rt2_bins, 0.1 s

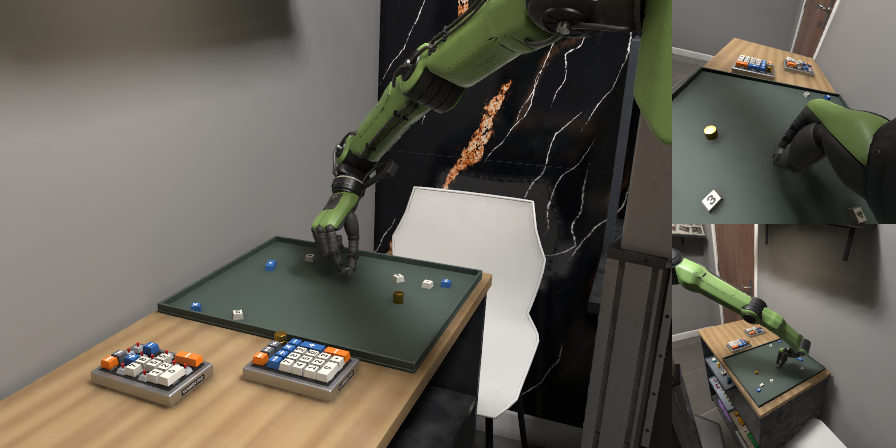R -65 -588 40, 5 30 -95, 99 -14 0, 4, tips 15 32 125, 16 58 126, 6 44 67, -10 42 59. Base. Camera 886 102 500, -76 -57 -31, -60 80 1

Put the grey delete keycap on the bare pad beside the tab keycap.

0 141 120 134 135 130 121 254 128 128 128 128 128 128 128 128 128 128 128 128 128 128 128
